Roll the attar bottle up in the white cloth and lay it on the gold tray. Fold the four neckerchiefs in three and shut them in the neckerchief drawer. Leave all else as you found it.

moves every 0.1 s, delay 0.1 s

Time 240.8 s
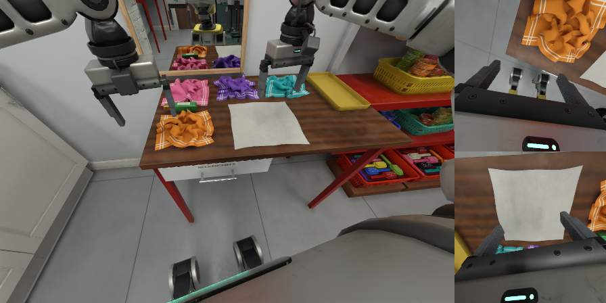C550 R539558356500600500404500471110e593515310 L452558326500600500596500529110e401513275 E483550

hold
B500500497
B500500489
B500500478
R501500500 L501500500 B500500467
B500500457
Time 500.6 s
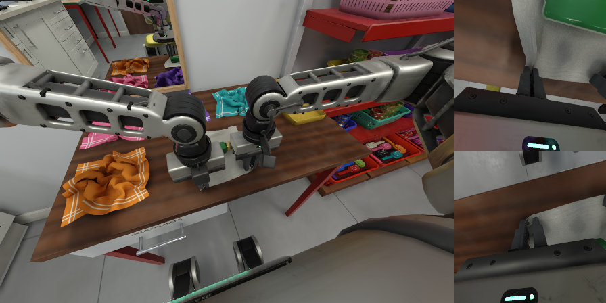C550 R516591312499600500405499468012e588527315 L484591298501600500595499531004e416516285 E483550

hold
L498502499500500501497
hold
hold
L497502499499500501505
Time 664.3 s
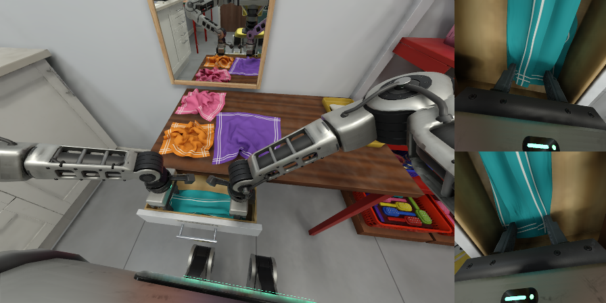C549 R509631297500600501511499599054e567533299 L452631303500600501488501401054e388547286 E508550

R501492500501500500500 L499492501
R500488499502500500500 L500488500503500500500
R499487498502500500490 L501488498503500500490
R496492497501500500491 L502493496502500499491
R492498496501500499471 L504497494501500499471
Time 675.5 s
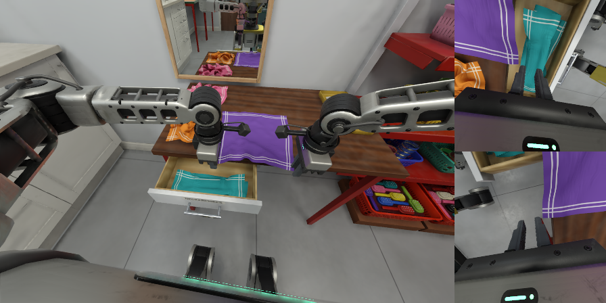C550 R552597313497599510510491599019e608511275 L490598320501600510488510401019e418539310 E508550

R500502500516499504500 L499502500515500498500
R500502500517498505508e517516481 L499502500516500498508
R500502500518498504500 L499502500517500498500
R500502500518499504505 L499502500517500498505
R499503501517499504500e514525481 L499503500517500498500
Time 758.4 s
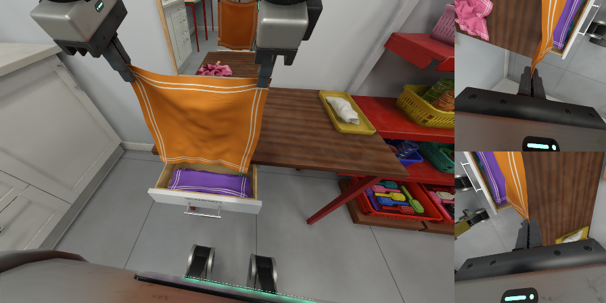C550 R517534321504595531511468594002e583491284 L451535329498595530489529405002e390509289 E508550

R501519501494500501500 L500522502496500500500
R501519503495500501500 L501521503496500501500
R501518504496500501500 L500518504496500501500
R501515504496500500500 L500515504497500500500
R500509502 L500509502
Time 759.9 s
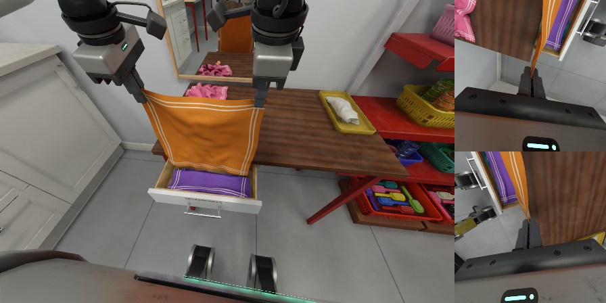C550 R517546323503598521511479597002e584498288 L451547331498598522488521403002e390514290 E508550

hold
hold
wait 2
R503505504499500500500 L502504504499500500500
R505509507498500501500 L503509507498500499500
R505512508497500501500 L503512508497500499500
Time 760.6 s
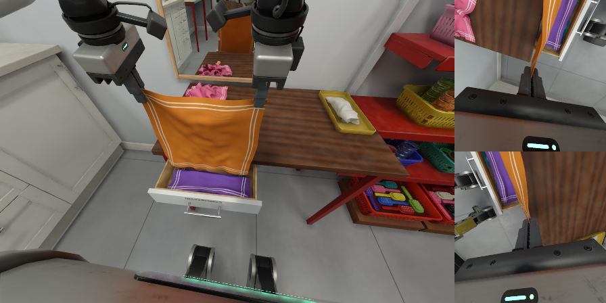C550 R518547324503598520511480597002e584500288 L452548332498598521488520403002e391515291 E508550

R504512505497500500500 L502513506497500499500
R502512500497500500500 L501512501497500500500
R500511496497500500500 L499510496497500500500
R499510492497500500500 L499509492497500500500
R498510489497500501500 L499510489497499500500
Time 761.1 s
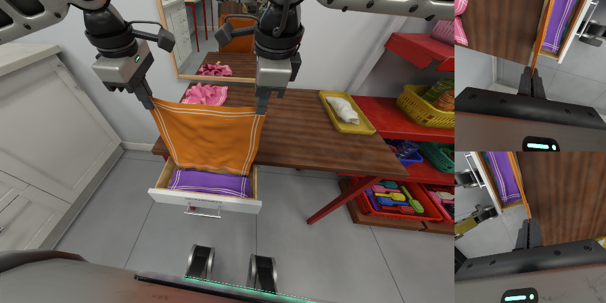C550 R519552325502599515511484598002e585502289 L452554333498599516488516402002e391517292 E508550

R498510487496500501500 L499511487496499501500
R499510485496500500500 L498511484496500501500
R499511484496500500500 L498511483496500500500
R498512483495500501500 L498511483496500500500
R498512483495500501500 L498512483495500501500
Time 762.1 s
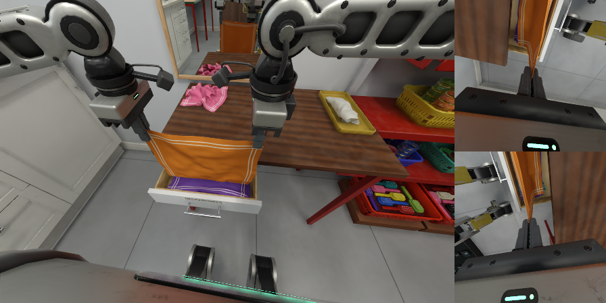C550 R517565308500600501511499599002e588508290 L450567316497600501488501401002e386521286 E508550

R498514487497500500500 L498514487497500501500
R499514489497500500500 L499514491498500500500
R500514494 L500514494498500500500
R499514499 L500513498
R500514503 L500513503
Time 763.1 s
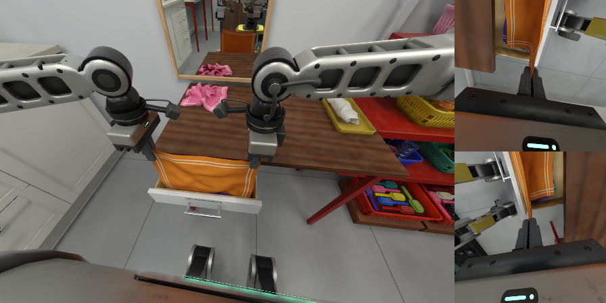C550 R517579306500600497511503599002e587515292 L450581314496600497488497401002e386526287 E508550

R502511517503500500500 L502511517503500499500
R502511517503500500500 L502510517503500500500
R502511517504500500500 L502511516504500500500
R502511516504500499500 L501511516504500499500
R502511515504500499500 L501511516504500499500e502500503
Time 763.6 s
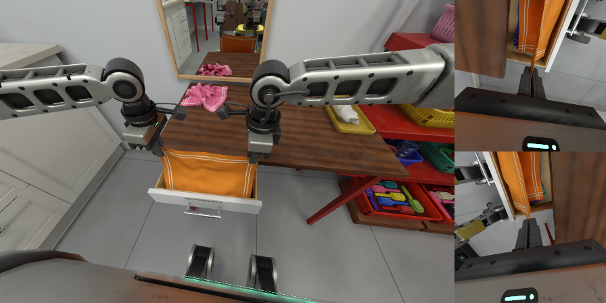C550 R518586315500600503511497599002e586519293 L451588323497600504488503401002e388529290 E508550

R502512515504500500500 L502512515505500500500
R502512515505500500500 L502511515505499500500
R501511514505500499500 L502511514505499499500
R501509512504500499500 L501510512504500499500
R501508509503500500500 L501508509503500500500
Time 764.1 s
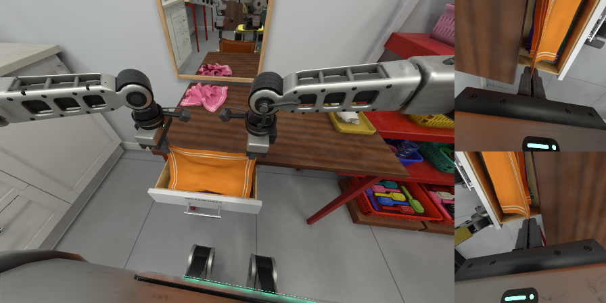C550 R519591323501599511511489599002e585521294 L452593330498599511489511401002e390530291 E508550

R501505505502500500500 L501504505502500500500
hold
L500500500
hold
hold
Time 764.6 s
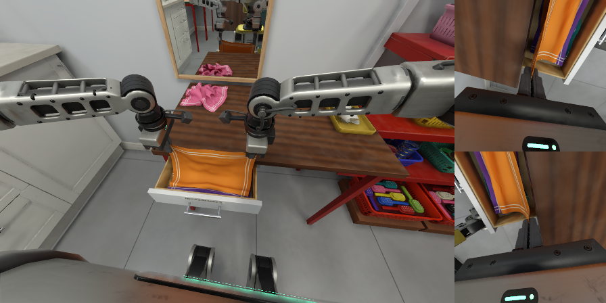C550 R519594325502599514511486598002e584522294 L452595333498599514488514402002e390531292 E508550

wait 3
R500500501
hold
R499497498 L500497498
R499492492498500500500 L499492493498500500500
R499487488496500501500 L498487488496500500500
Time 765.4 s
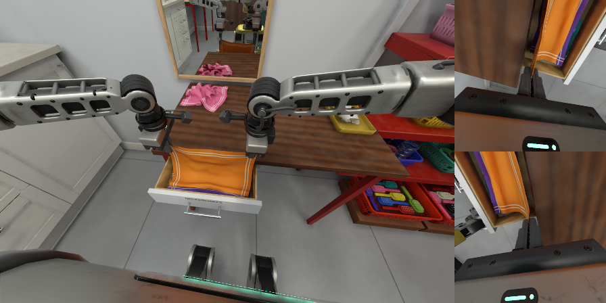C550 R519593325502599513511486598002e584522294 L452595333498599514488514402002e390531292 E508550

R498485485495500501500e502489498 L498485485495500501500
R498484483494500501500 L498484484494500501500
R498484483494500500500 L498484484495500501500
R498484483495500500500 L498484484495500500500
R498484484496500500500 L498485484496500500500
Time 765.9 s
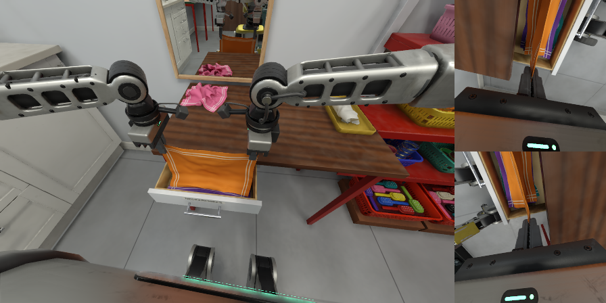C550 R518586317501600505511495599002e586518293 L451587325497600506488505401002e388528290 E508550

R498486484497500501500 L498486483496500500500
R498486484497500501500 L498486483497500501500
R499487484497500500500 L499487484497500501500
R498489485497500500500 L499489485497499500500
R498493486497500500500 L498493487497499500500
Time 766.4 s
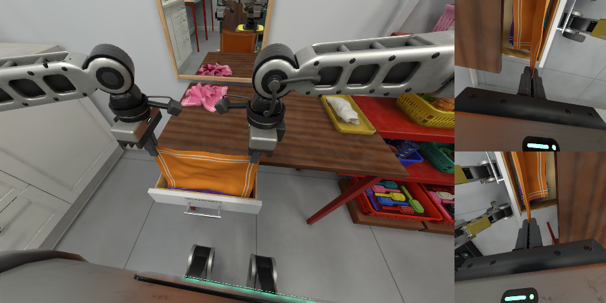C550 R517578309500600499511501599002e587514292 L450580316496600500488499401002e386526287 E508550

R499499488 L498499488
R499505489498500500500 L499505489498500500500
R499510491498500500500 L499510491498500500500
R499513493498500500500 L499513494
R500514497 L500514498
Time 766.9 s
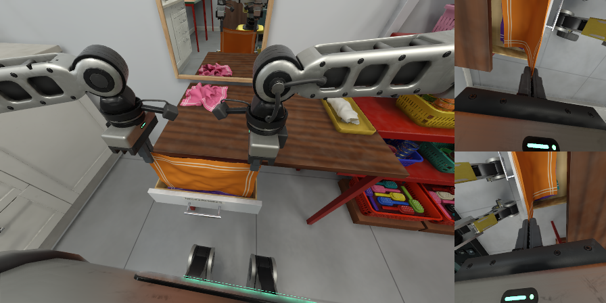C550 R517578302500600496511504599002e587514292 L450580310496600496489496401002e385526285 E508550

R500514502 L500513501
R500513505501500500500 L501513504
R501513506502500500500 L501513506501501500500
R501513508502500500500 L501513508502500500500
R501512511502500500500 L501512511502500500500e502499504
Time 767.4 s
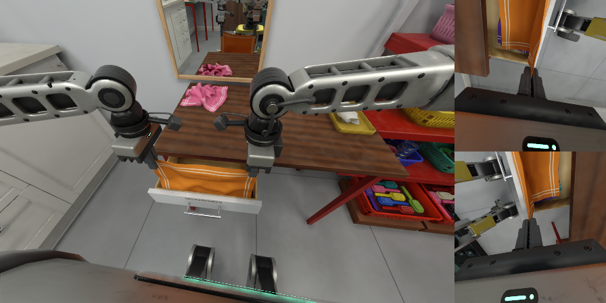C550 R517585303500600496511504599002e587518292 L450587311496600496488496401002e385528286 E508550

R501511514502500500500 L501512514503500500500e505501505
R502511516503500500500 L502511516503500500500e505503506
R502511517503500500500 L502511517503500499500
R502511518504500500500 L502510518504500499500
R502511517504500500500 L502510517504500500500
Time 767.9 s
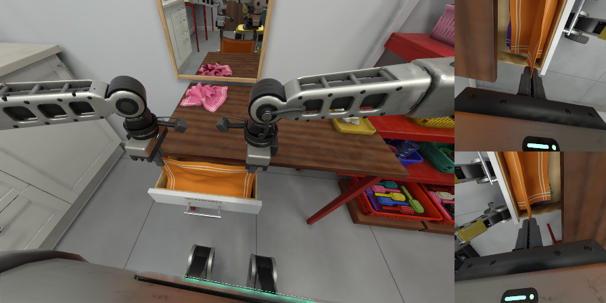C550 R517591311500600501511499599002e586521293 L451593318497600501488501401002e387530288 E508550

R502511515505500499500 L502511516505500500500
R502511516505500499500 L502511516505500499500
R502510516506500499500 L502511516506500499500
R502510516506500500500 L502511515506500499500
R501510514506500500500 L501510514506500499500
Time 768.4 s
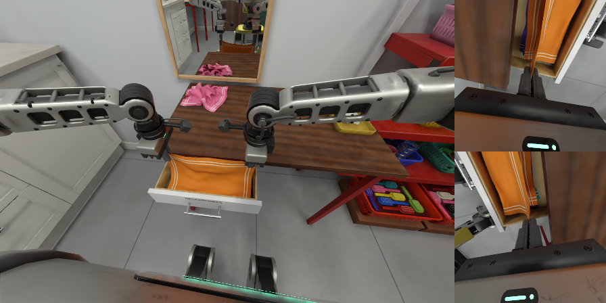C550 R519597319501600510511490599002e585524294 L452599327498599510488510401002e389532290 E508550

R501509512505500499500 L501508512505500499500
R501506509504500499500 L501506509504500500500
hold
hold
hold
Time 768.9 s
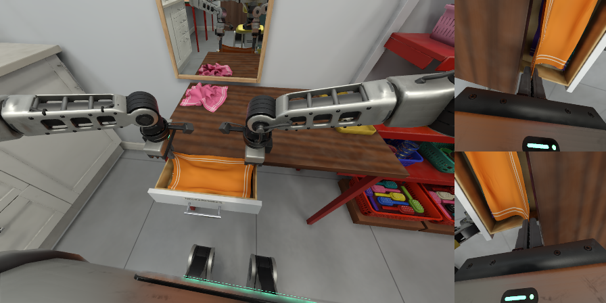C550 R519601325502598517511483598002e584526294 L452603333498598518488517402002e390534291 E508550

hold
hold
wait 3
R501505502503500500500 L500505502503499499500
R501510503506500499500 L500510504506499499500
R501513503507500499500 L500513503507500499500
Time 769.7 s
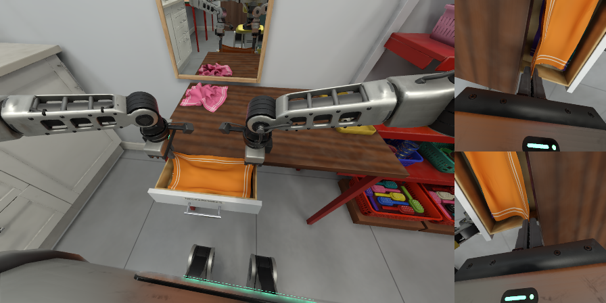C550 R519602325502598519511481598002e584526294 L452603333499598519489519402002e390534291 E508550

R500513503507500499500e497503502 L500513503507500499500
R500512501506500500500e496502502 L500512500506500499500
R499511498505500500500e498504501 L500511497505500500500e498505497
R499511495505500500500 L500511495505500500500e497502497
R499510492504500499500 L499510493504500499500
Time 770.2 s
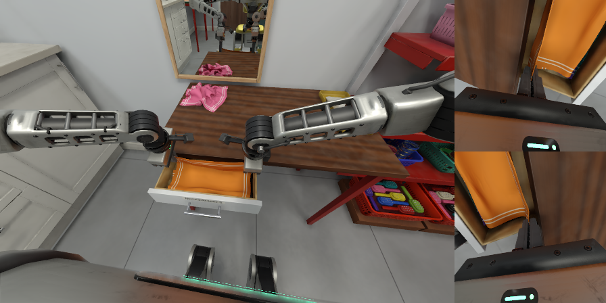C550 R519609325503595530511469595002e583529295 L452610333500595531489531405002e389537289 E508550

R499509491503500499500 L499508492503500499500
R499508491503500500500 L499508491503500500500
R499508491 L499507491
R499507490502500500500 L499506491502500500500
R499507489 L499506491
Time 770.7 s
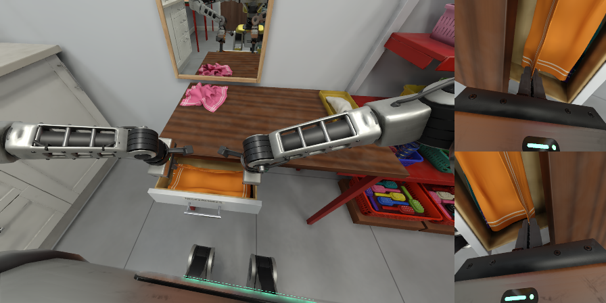C550 R519613321504594535511465593002e582531295 L452615329501594535489535407002e387539287 E508550

R499506489502500500500 L499506490501500500500
R499506489 L499505490501500500500
R498506489 L499504490
R498506488500500499500 L499504490
R499506488 L498504490
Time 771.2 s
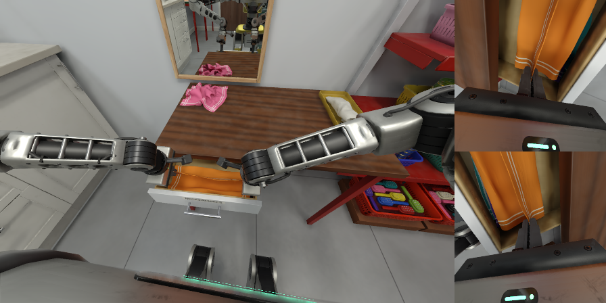C550 R518616315504593537511462592002e581535295 L451617324501593537489537408002e386540285 E508550

R499506488 L498504490
R499505489 L499504490
R499504490 L499504491
R499504492 L499503492
R499502495
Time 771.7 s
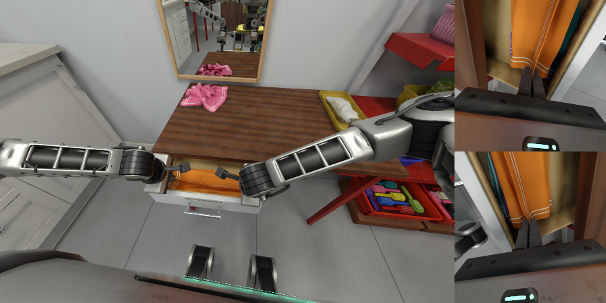C550 R517619309504593537510462592002e580537295 L451619319501593537489537408002e385542283 E508550

R500501498
L500500500
hold
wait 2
R500500500500500500510 L500500500501500500510
R500500500500500500507 L500500500501500500507
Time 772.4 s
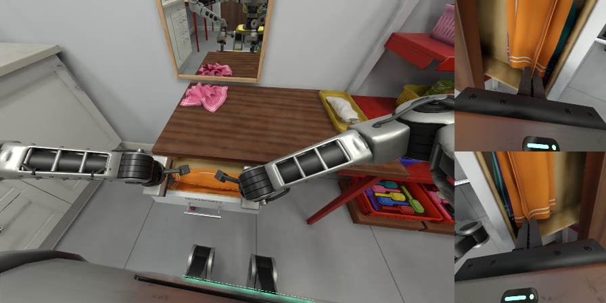C550 R517620308504593537510462592003e580538295 L450620318501593537489537408005e385542283 E508550

L500500499
hold
L500500500500500500506
R500499499500500500506 L500499500
R500498498 L500498499
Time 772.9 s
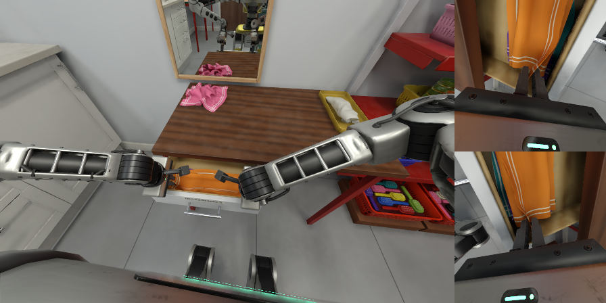C550 R517620308504593537510462592007e580538295 L450620317501593538489538408014e385542283 E508550

R500495498 L500494497
R500490497 L499489495
R499484497e501489501 L499483495
R499478498e503485501 L500478496499500500500
R500471504496500501500e506479499 L500472502496500500500
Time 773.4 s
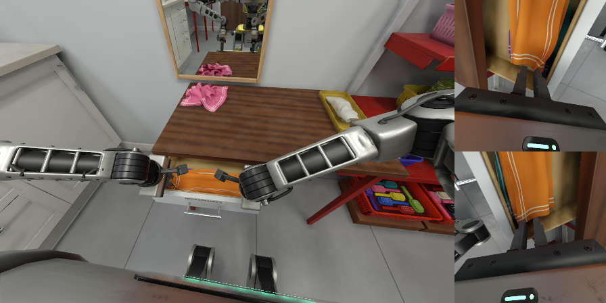C550 R517616307504593537510462592013e580536295 L450615316501593538489538408014e383540281 E508550

R502466511493500501503e510474498 L500468508494500501497
R502464519493500501500 L502466515493500500500
R503467522495500500492 L503467520494501499496
R503470525496500500500 L503470524495501498500
R503475523497500500500 L503475523496501498500
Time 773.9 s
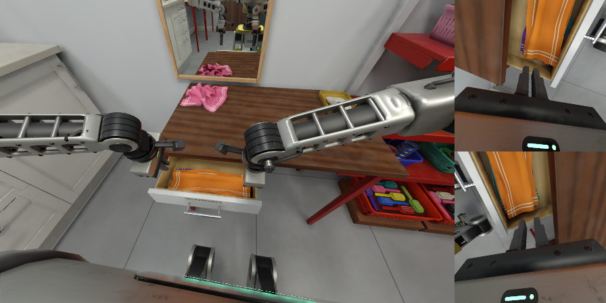C550 R518599313503596529511471595007e585524294 L451599321501596529489529405007e383533282 E508550

R502486514498500500500 L502486515
L501495505
hold
R499500500
hold
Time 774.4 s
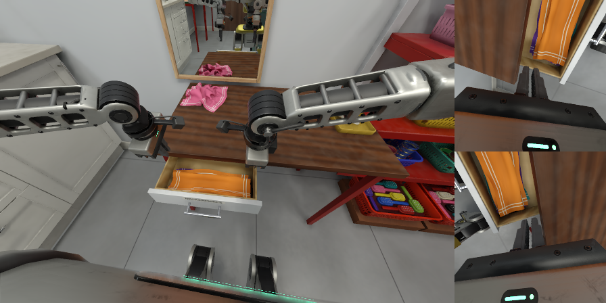C550 R519592319503597526511474596007e586520293 L452592327503597526488526404007e384531285 E508550

hold
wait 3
L499501501
hold
hold
hold
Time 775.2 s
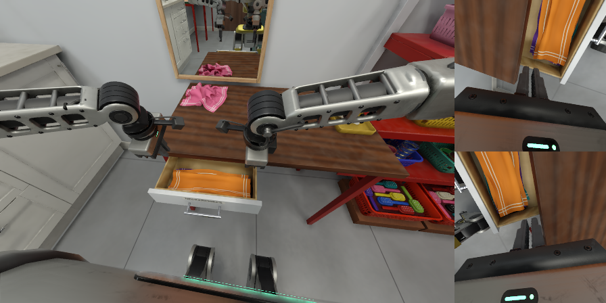C550 R518592319503597526511474596007e585520293 L451592328503597526488526404007e384531284 E508550

B505500501
B518500503
B535500504
B546500506
B547500506
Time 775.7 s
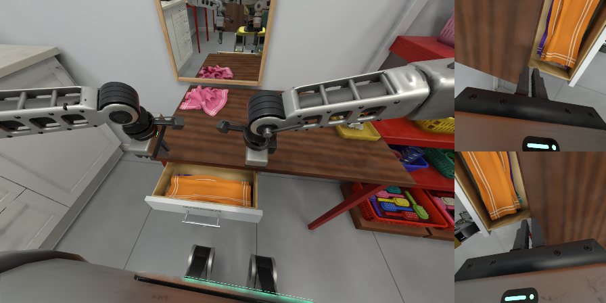C550 R518592319503597526511474596007e585520293 L451592328503597526488526404007e384531284 E508550

B538500505
B522500503
hold
L500499498
hold
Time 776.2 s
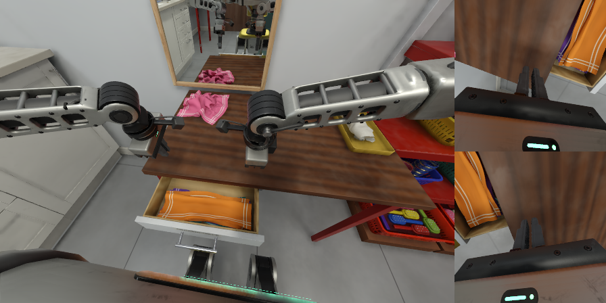C550 R518592319503597526511474596007e585520293 L451592328503597526488526404007e384531285 E508550

hold
hold
hold
R494499510502499501500 L499499512501500500500
R488498522505498502500 L497498525502500500500
R484498529507498503500 L496497534503501499500
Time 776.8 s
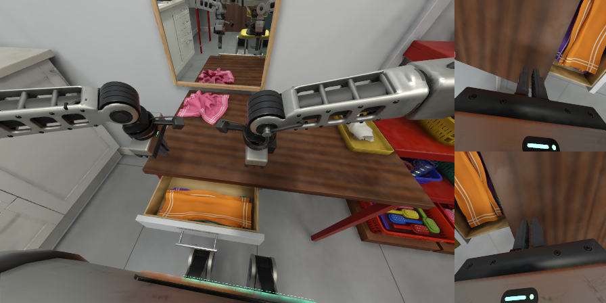C550 R518592321503596527510473596007e585520294 L451592329503596526488526404007e385531285 E508550

R482497532507498504500 L495497537504501499500
R480496535508497504500 L496496539504501500500
R479497536508497504500 L496496541504501500500
R480498537509498504500 L496497543505501499500
R481498537509498504500 L496498542505500499500
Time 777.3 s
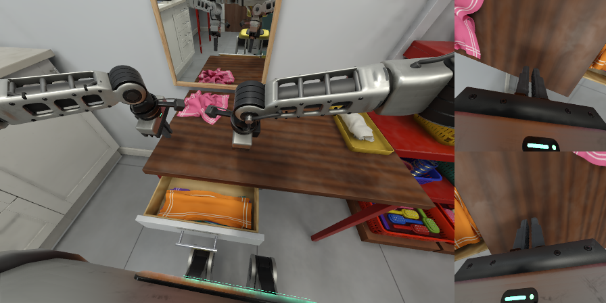C550 R508590338495592539508461592007e578523296 L449590349504595532487532406007e388531290 E508550

R481499537509498504500 L498499540504500500500e513498514
R482500536508497504500 L500500539504500500500
R483502538508497503500 L500502540504500499500
R484504540509497503500 L500504541504500499500
R484507540509497503500 L501506541504500500500
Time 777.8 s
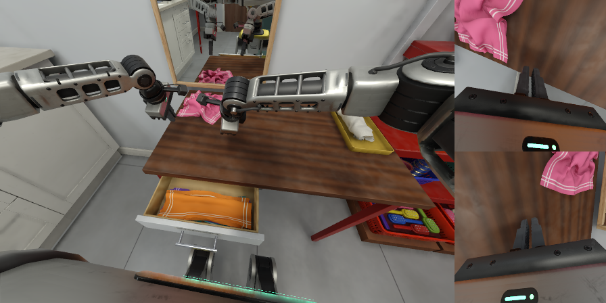C550 R498590358487584552507448585007e568527299 L448590371506592539487539409007e396532298 E508550

R485508540509497502500 L502507540504500500500
R485509538509497502500 L502508538504500500500
R486509535508497502500 L501508536504500499500
R488508531507498501500 L501507531503500499500
R491506526506498501500 L501505525503500500500
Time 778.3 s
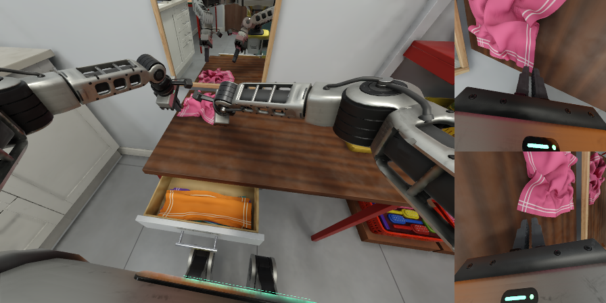C550 R490594379481575564505436577007e554535300 L449594392506589544487545411007e409536306 E508550

R494503515504499501500 L501503514
L500501505
hold
hold
R496508509500497502500 L501510510
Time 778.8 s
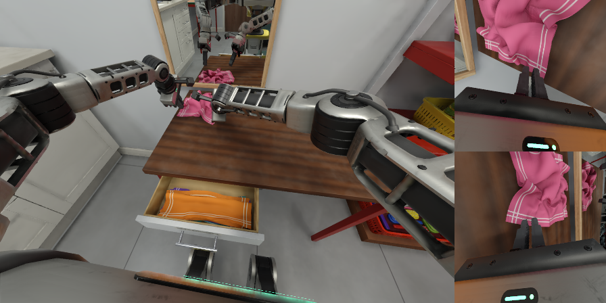C550 R487596386479571567505432573007e547539299 L449595399507588547487547413007e415538309 E508550

R491516517501493503500 L502520520
R491519517501493503500 L503523519
R495515511501496502500 L501518511
R498511504 L500512505
R500509500 L500509502
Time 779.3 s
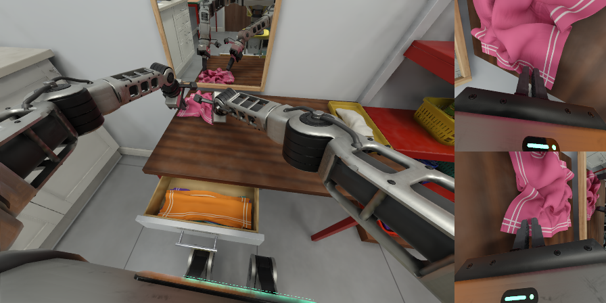C550 R484602392471569566502431573007e534546294 L450603405507588546487547413007e426542312 E508550

R501505500 L501504501500500500497
R501504500500500500500
L500503500500500500507
hold
hold
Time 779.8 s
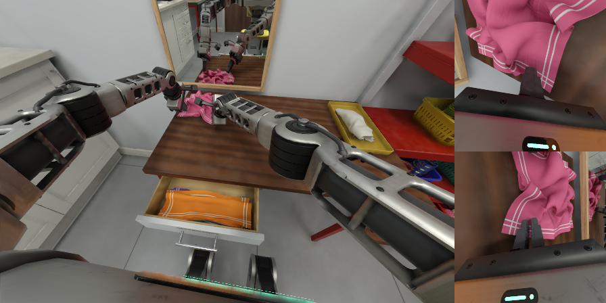C549 R484604393470568567502430572006e529548293 L450605406507588547487548413007e427543312 E508550

L500503500499500500497
hold
hold
L500501500500499500508
hold
